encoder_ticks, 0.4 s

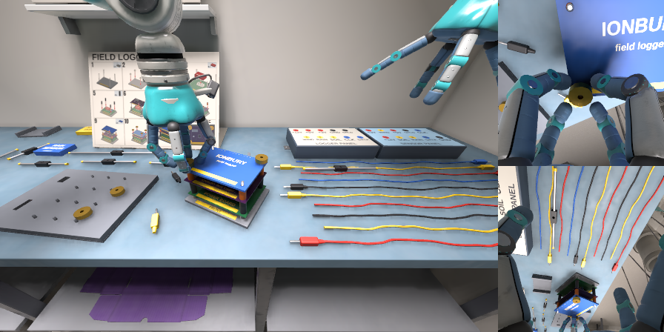R joints 75 70 -67 98 -78 85 78, 472 -300 205, -2 15 -99, -82 56 10, 116, tips 0 -65 123, 96 0 109, 0 65 123, -96 0 109. L joints 91 41 -95 104 -87 69 2, 420 114 103, 0 1 -100, 22 -97 -1, 32, tips 0 22 123, 22 0 123, 0 -23 123, -22 0 123. Torso joints 503. Base. Head 0 34. Camera 165 0 264, 82 0 -57, 0 -100 0
2906,2843,1291,3162,1161,3018,2939,116,0,-65,123,96,0,109,0,65,123,-96,0,109,3085,2517,972,3228,1053,2833,2072,32,0,22,123,22,0,123,0,-23,123,-22,0,123,503,0,0,2048,2049,2439

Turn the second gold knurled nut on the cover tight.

2907,2843,1291,3162,1162,3018,2939,116,0,-65,123,96,0,108,0,64,123,-96,0,108,3095,2516,960,3226,1062,2823,2657,32,0,22,122,22,0,123,0,-22,123,-22,0,123,502,0,0,2048,2050,2439
